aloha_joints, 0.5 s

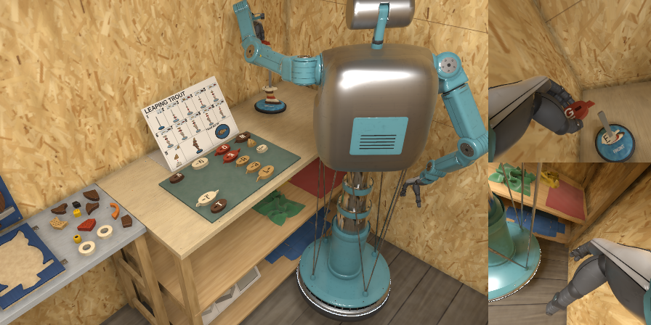R joints -31 28 -18 79 43 -19 -23, 100 -281 638, -28 3 -96, 91 34 -25, 96, tips 15 -12 123, 21 106 124, 4 106 125. L joints 79 37 -21 47 58 -88 -13, 621 412 1213, -4 -23 -97, -98 18 0, 32, tips 15 -22 125, 21 -69 126, 4 -69 125. Torso joints 421. Base. Camera -1324 355 1950, 79 7 -61, 5 -100 -5
[1.375, 0.648, -0.369, 0.812, 1.021, -1.532, -0.233, 0.33, 0.015, -0.022, 0.125, 0.021, -0.069, 0.126, 0.004, -0.069, 0.125, -0.536, 0.482, -0.306, 1.387, 0.750, -0.331, -0.407, 1.00, 0.015, -0.012, 0.123, 0.021, 0.106, 0.124, 0.004, 0.106, 0.125, 0.421, 0.000, 0.000, 0.000]

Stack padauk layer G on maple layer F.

[1.241, 0.686, -0.350, 1.088, 1.021, -1.564, -0.078, 0.18, 0.016, -0.029, 0.124, 0.021, -0.064, 0.125, 0.004, -0.068, 0.125, -0.536, 0.482, -0.306, 1.387, 0.750, -0.331, -0.407, 1.00, 0.015, -0.012, 0.123, 0.021, 0.106, 0.124, 0.004, 0.106, 0.125, 0.421, 0.000, 0.000, 0.000]
